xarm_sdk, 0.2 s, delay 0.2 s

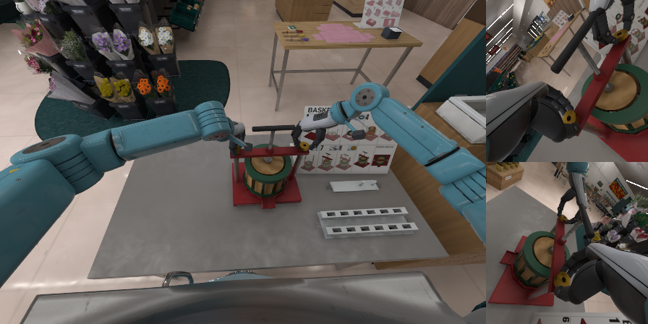R 513 -237 246, -1 -1 -100, 43 90 -2, 25, tips 15 26 124, 24 67 124, 7 67 125. L 509 -2 245, 0 1 -100, -94 35 0, 24, tips 17 -28 124, 23 -66 125, 6 -68 124. Base. Head -3 53. Camera 112 -4 695, 60 -3 -80, -5 -100 0
right.set_servo_cartesian([513.3, -236.7, 245.9, -178.9, -0.3, 154.3])
right.set_gripper_position(225)
right.move_thumb(14.6, 26.4, 124.1)
right.move_index(23.6, 66.9, 124.4)
right.move_middle(6.6, 66.7, 124.6)
left.set_servo_cartesian([509.3, -2.0, 245.1, 179.8, 0.6, -110.7])
left.set_gripper_position(215)
left.move_thumb(17.4, -27.5, 123.5)
left.move_index(23.2, -66.0, 124.6)
left.move_middle(6.5, -67.7, 124.3)
base.move(0.0, 0.0, 0.0)
head.move(-2.9, 52.9)

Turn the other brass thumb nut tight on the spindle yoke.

right.set_servo_cartesian([513.1, -235.5, 245.2, -179.2, 0.0, 111.2])
right.set_gripper_position(95)
right.move_thumb(16.8, 40.2, 121.2)
right.move_index(22.6, 61.9, 123.8)
right.move_middle(5.6, 59.8, 122.7)
left.set_servo_cartesian([511.0, 0.1, 245.0, 179.9, 0.1, -153.8])
left.set_gripper_position(79)
left.move_thumb(15.3, -43.5, 118.6)
left.move_index(22.3, -57.7, 122.5)
left.move_middle(6.4, -59.5, 122.3)
base.move(0.0, -0.2, 0.0)
